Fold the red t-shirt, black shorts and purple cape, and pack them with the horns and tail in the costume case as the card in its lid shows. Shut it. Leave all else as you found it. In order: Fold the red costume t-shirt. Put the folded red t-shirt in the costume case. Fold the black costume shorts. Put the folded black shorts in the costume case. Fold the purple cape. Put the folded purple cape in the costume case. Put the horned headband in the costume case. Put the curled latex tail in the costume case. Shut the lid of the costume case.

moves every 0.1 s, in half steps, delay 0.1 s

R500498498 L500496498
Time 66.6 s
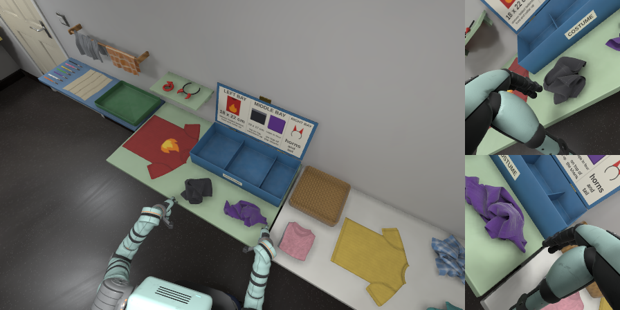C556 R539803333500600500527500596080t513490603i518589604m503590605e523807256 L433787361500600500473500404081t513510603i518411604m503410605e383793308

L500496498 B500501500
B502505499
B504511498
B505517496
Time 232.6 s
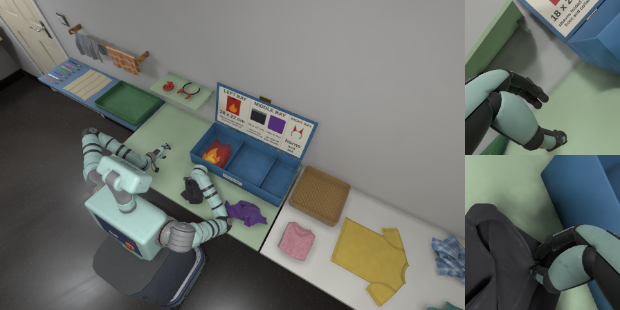C556 R460836424497596471510529595000t513538601i518549604m503547604e493817355 L405821469526586543456550426043t513489604i518433605m504432605e320763455

Rt503520489i498481491
Rt503520489i500480491
hold
Rm501493497
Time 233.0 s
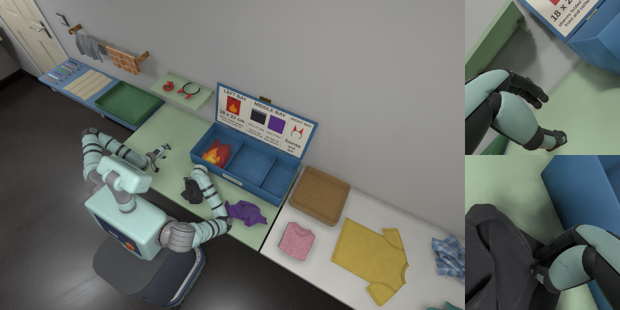C556 R460836424497596471510529595000t515538601i519549605m503546603e493817355 L405821469526586543456550426043t513489604i518433605m504432605e320763455

Rt502521489
L500496498
R500488498i497479491m500493497e508484501 L500488498e498498498
R500476498t502521488m500492496e518460499 L500476496e492492493
R500466496i497478490e520442498 L498466496e493482489
R498458496502500500500t502522488e518434495 L498460496e493472487
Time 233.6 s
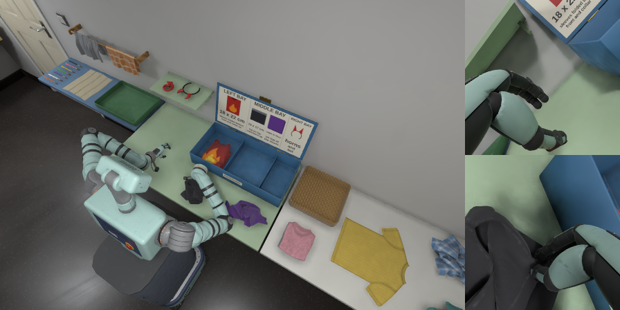C556 R460833424497596471510529595000t515539602i520549606m503544603e496809356 L405818469526586543456550426043t513489604i518433605m504432605e318760454

R500452496e516428497 L500452496502500500500e493466487
R500444498e516424501 L500444498e493462487
R500450498500500500500i498478489e510432501 L500450498e493462489
R502458498t503522487i498477489m501493497e504442496 L500458498e495466490
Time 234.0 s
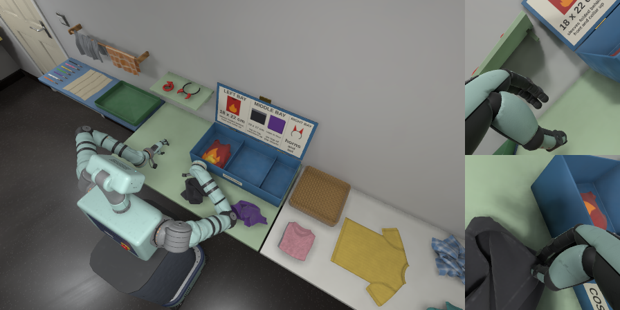C556 R460822424497596472510528595000t514539602i518550606m503544603e499793355 L405807469526586544456551426043t513489604i518433605m504432605e316752451

R502458498e500446496 L500460498e497466490
R500456498e500444496 L500456498e497464492
R500460498e500446496 L500460496e499464492
R498460498t503523487e500448496 L500460498e499464492
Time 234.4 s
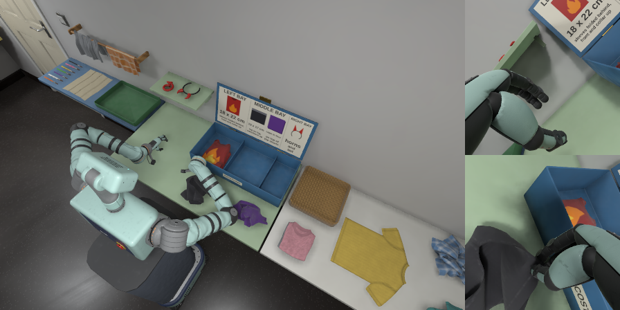C556 R460814424497596472510529595000t514539602i518549606m503544604e500784355 L405799469526586544456551426043t513489604i518433605m504432605e316746449

R498458496e500446498 L500458498e497464492
R500456498e500446498 L500456498e497464492
R502456498e500446498 L500456498e498464494
R500458498e502448498 L500458498e498464494
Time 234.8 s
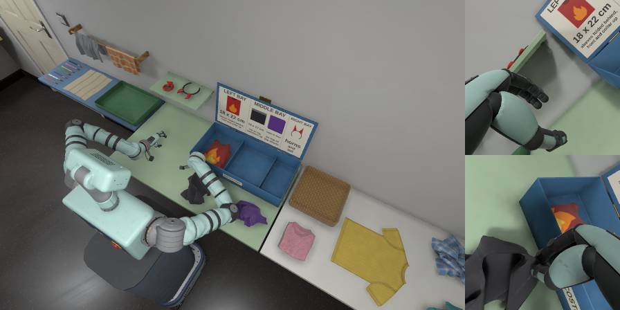C556 R460804424497596472510529595000t514539602i518550606m503544604e500769354 L405789469526586544456551426043t513489604i518433605m504432605e315735447

R500460498e500450498 L500460496e498466494
R500460498e500448498 L500460496e498466494
R500460496e500446498 L500460498e498466494
R500458496e502444500 L500458498e498464494
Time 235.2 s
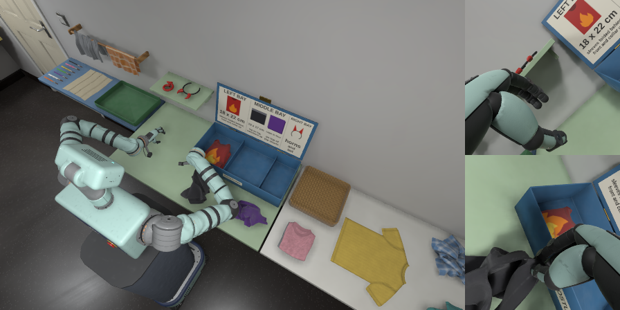C556 R460796424497596472510529595000t514539602i518550606m503544604e500760353 L405781469526586544456551426043t513489604i518433605m504432605e314730446

R500458498e504444502 L500458498e498466496
R500462498e502448502 L500462498498500500500e498470496
R500472498500500502500e500454500 L500472498e498476494
R500482498e502464500 L500482498e500488496
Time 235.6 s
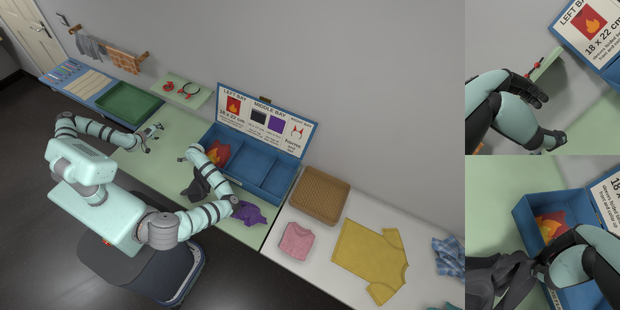C556 R460788424497596472510529595000t514539602i518550606m503544604e501748353 L405773469526586543456550426043t513489604i518433605m504432605e314722445

R500492498500500500500e502482502
L500498496
hold
hold
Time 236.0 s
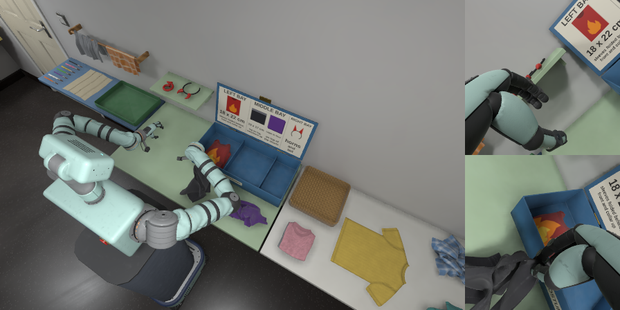C556 R460786424497596471510529595000t514539602i518550606m503544604e501743353 L405771469526587543456550426043t513489604i518433605m504432605e314720444

hold
R500494496
hold
R498490498502498500500
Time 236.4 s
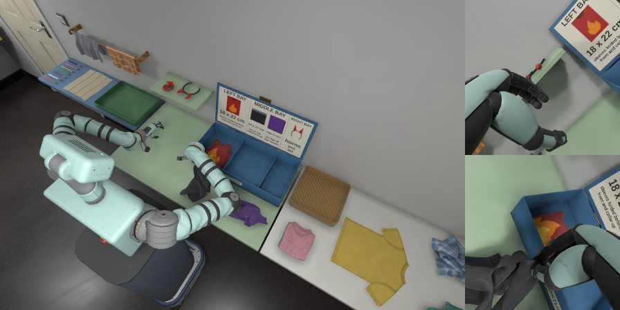C556 R460786424497596471510529595000t514539602i518550606m503544604e501743353 L405771469526587543456550426043t513489604i518433605m504432605e314720444

R496478498508496499500 L500496498
R494462498516496499500
R492446495522492498500
R490438495526490498500
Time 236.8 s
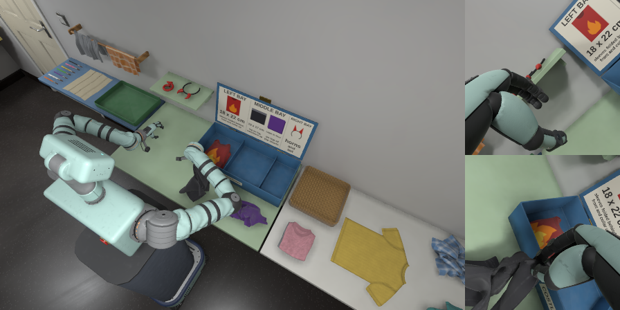C556 R459782424498597477508523597000t514539602i518550606m503544604e503742352 L405771469526587543456550426043t513489604i518433605m504432605e314720444

R490434495530490498500i498476489
R488436495530490500500
R488436497528490500500m501492496
R488436497528488500500
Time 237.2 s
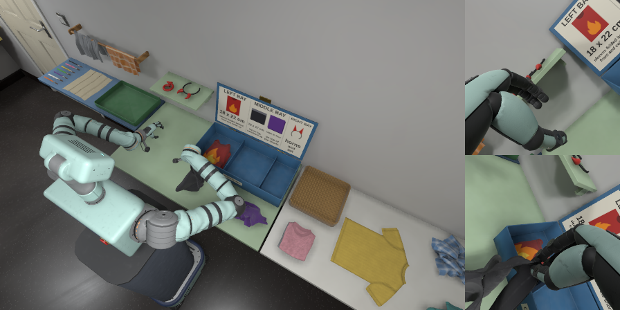C556 R457769424500600499500501600000t514539602i518549606m503544604e506740348 L405771469526587543456550426043t513489604i518433605m504432605e314720444

R490438497530488502500t503524486
R490440497530490502500
R490440497528490502500
R490440497528488504500
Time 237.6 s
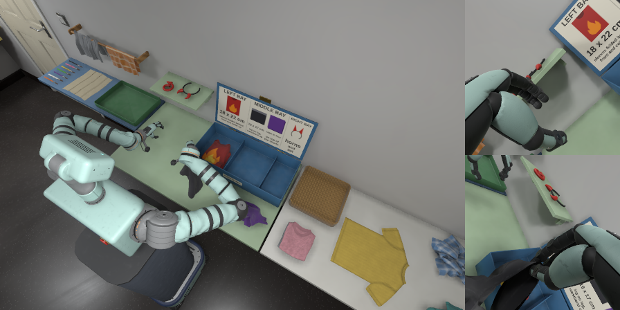C556 R454755425498598521492479597000t514539602i518549606m503544604e508740344 L405771469526587543456550426043t513489604i518433605m504432605e314720444

R488440497530488504500
R490442497530488504500
R490442497530488504500
R490446497528488506500
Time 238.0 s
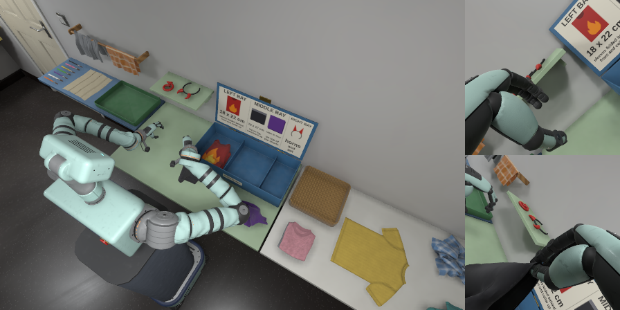C556 R452741426492589544484455588000t514539602i518549606m503544604e510741339 L405771469526587543456550426043t513489604i518433605m504432605e314720444

R492458497520492505500
R494472498514494503500
R496486498
hold
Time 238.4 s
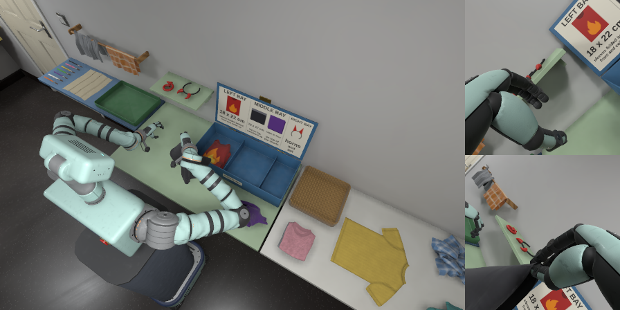C556 R450733426487582555480443580000t514539602i518549606m503544604e510742338 L405771469526587543456550426043t513489604i518433605m504432605e314720444

hold
hold
hold
hold
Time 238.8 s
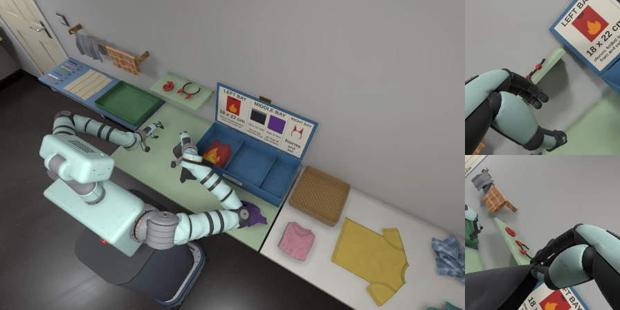C556 R450733426487582555480443580000t514539602i518549606m503544604e510742338 L405771469526587543456550426043t513489604i518433605m504432605e314720444

hold
hold
hold
hold
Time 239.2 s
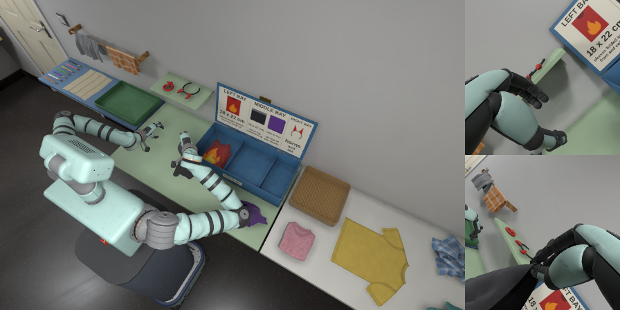C556 R450733426486582555480443580000t514539602i518549606m503544604e510742338 L405771469526587543456550426043t513489604i518433605m504432605e314720444

hold
hold
hold
hold
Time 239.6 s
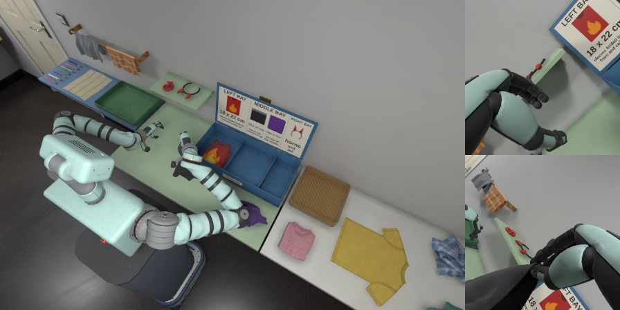C556 R450733426486582555480443580000t514539602i518549606m503544604e510742338 L405771469526587543456550426043t513489604i518433605m504432605e314720444

hold
hold
hold
hold
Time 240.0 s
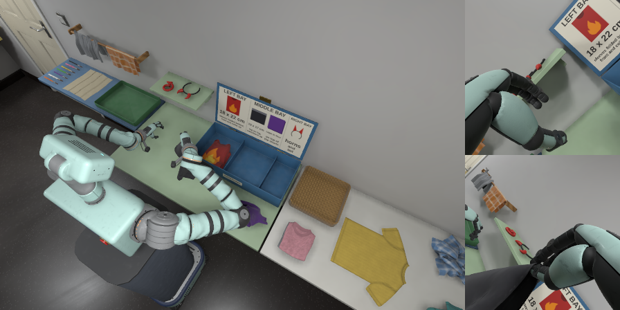C556 R450733426486582555480443580000t514539602i518549606m503544604e510742338 L405771469526587543456550426043t513489604i518433605m504432605e314720444

hold
hold
hold
hold
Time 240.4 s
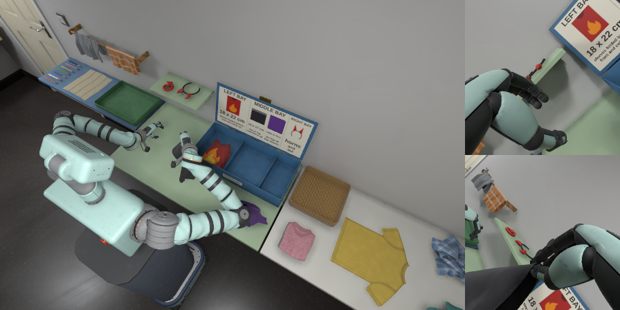C556 R450733426486582555480443580000t514539602i518549606m503544604e510742338 L405771469526587543456550426043t513489604i518433605m504432605e314720444

hold
hold
hold
hold
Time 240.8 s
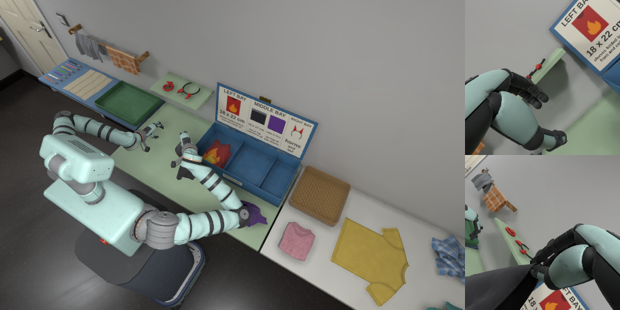C556 R450733426486582555480443580000t514539602i518549606m503544604e510742338 L405771469526587543456550426043t513489604i518433605m504432605e314720444

hold
L500494500502500498500
L503488508507500490500
L507478519511498483500
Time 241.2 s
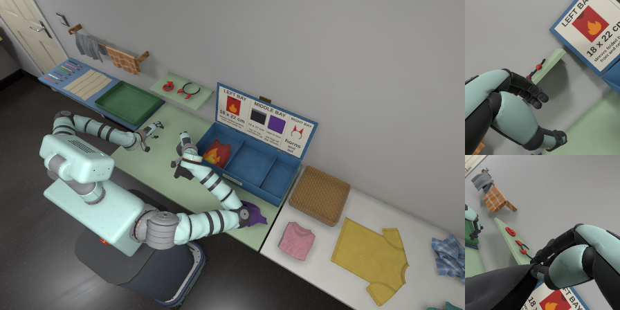C556 R450733426486582555480443580000t514539602i518549606m503544604e510742338 L405771469526586543456551426043t513489604i518433605m504432605e314720444

L510468527516500473500
L512458533523502466500e492508495
L512450533527506462500e492508495
L510446529529512458500e490510493
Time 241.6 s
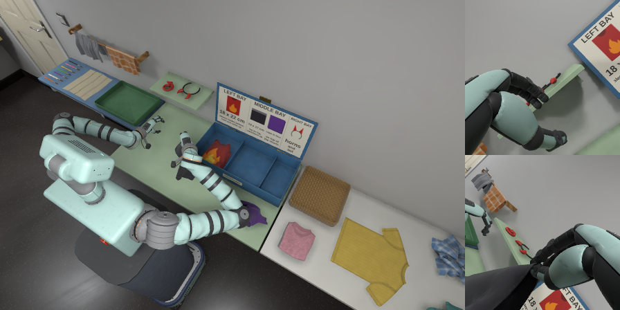C556 R450733426486582555480443580000t514539602i518549606m503544604e510742338 L408764476542574553467567433043t513489604i518433605m504433605e312722443

L506444521531518456500
L505448508533528460500
L503462492533536466500
L500480478532544476500
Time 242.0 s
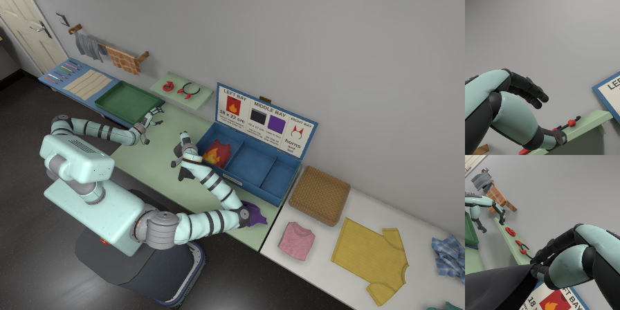C556 R450733426486582555480443580000t514539602i518549606m503544604e510742338 L411751481572539558485589458043t513489604i518433605m504433605e308726441

L496502468527548488500e483520485
L491528461522550502500e481522483
L483554461517550515500e481518483
L475578464510548529500e481516483
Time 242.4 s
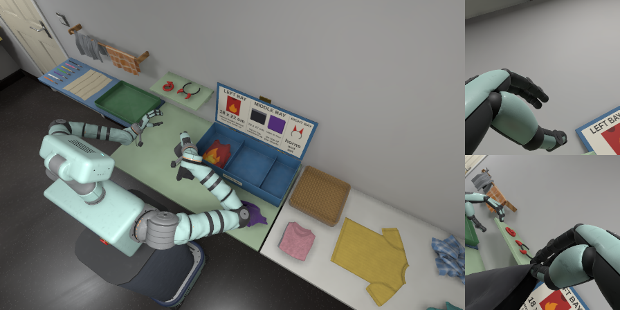C556 R450733426486582555480443580000t514539602i518549606m503544604e510742338 L411752474589526537481596479043t513489604i518433605m504433605e305729438

L464596469505540540500e483514485
L453606478501532546500e483510485
L445608488498524550500e485510485
L436606495496516550500e487506487
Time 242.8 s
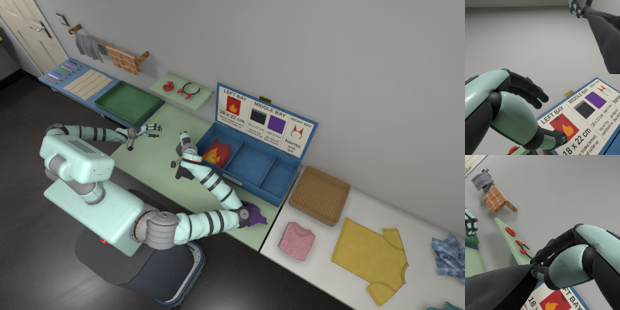C556 R450733426486582555480443580000t514539602i518549606m503544604e510742338 L401777467584553509447584495043t513489604i518433605m504433605e300733433

L434596503496508548500e489504489
L435584507497502544500e489504489
L441568508497498538500e491504491
L451550506498498530500e492502493
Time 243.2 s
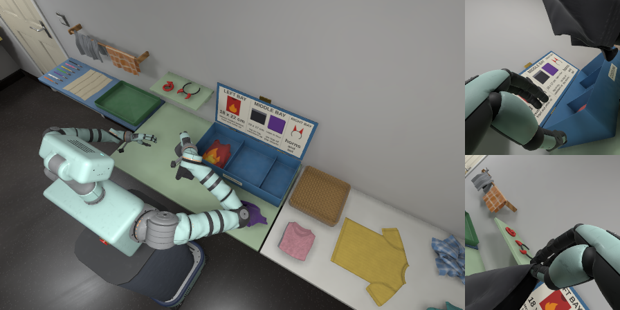C556 R450733426487582555480443580000t514539602i518549606m503544604e510742338 L388797468564577504423564496043t513489604i518433605m504433605e298734431

L464534505498498522500e496500498
L480516502499498512500e498500500
L494504500
L500498498
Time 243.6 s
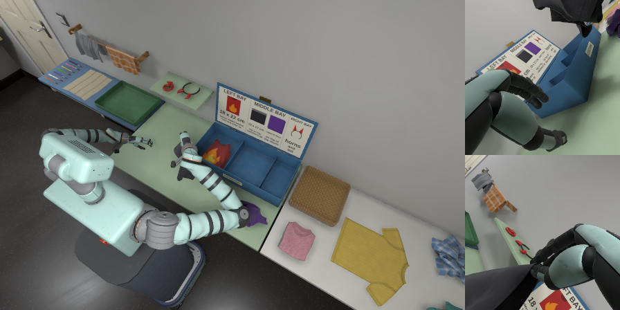C556 R450733426487582555480443580000t514539602i518549606m503544604e510742338 L379806469550586503414551494043t513489604i518433605m504433605e297734430

hold
hold
hold
hold
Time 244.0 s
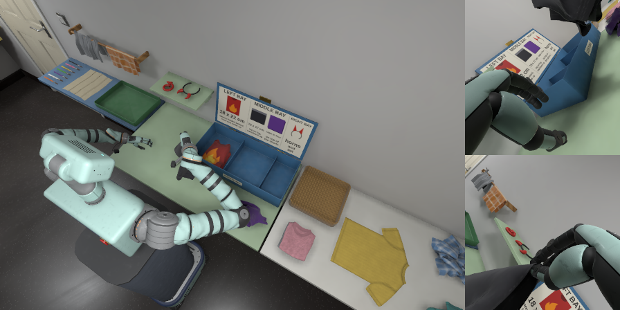C556 R450733426487582555480443580000t514539602i518549606m503544604e510742338 L379806469550586503414550494043t513489604i518433605m504433605e297734430

hold
L515500487500506498500t500501500i500499500m500499500
L534504476500514496500t500502500i500498500m500498500
L551508466501520492500
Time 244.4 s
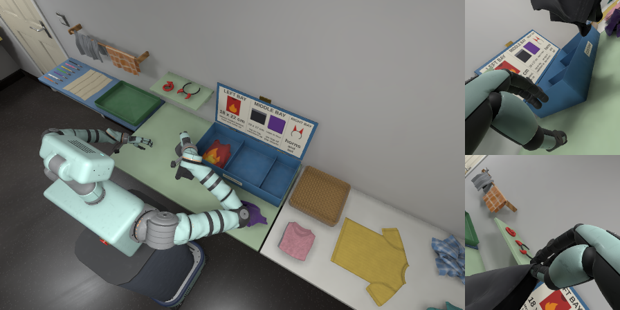C556 R450733426487582555480443580000t514539602i518549606m503544604e510742338 L380806468551586502414551495044t513489604i518433605m504432605e297735430

L563512457501526490500t500502500i500498500m500498500
L570514455501528490500t500502500
L570514453499528490500t500503500i500498500m500498500
L570514453499528490500t500502500i500498500
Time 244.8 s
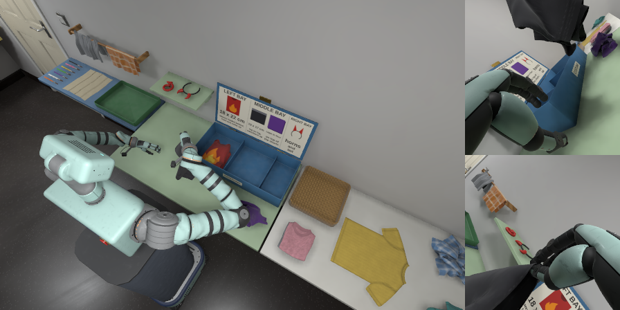C556 R450733426487582555480443580000t514539602i518549606m503544604e510742338 L394809460556582493418557511048t512491604i518430605m504430605e306741433

L568512455499528490500t500502500i500498500m500498500
L555510462499522492500
L538506473498516494500
L519502485
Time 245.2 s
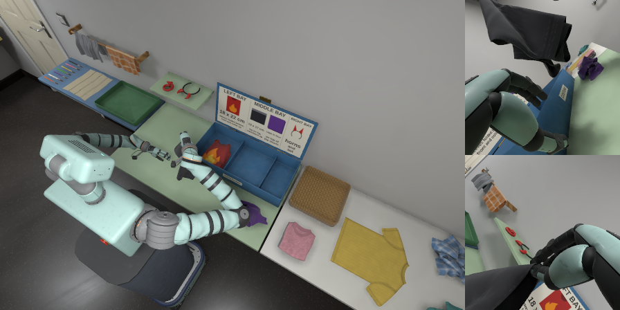C556 R450733426486582555480443580000t514539602i518549606m503544604e510742338 L409813450560577479427563527052t512493604i518428605m504428605e321749436

L506498494500502500500
hold
L498496498
hold
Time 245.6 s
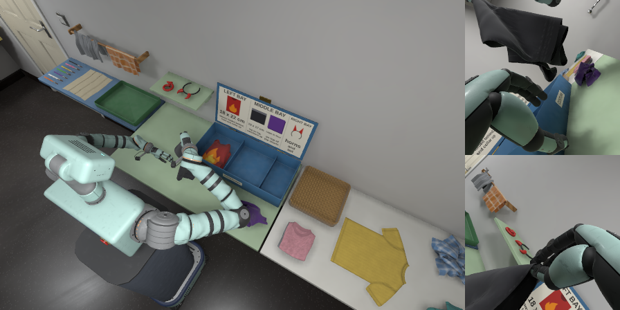C556 R450733426486582555480443580000t514539602i518549606m503544604e510742338 L411813449560577477428564528052t512493604i518428605m504428605e322750436

hold
hold
hold
hold
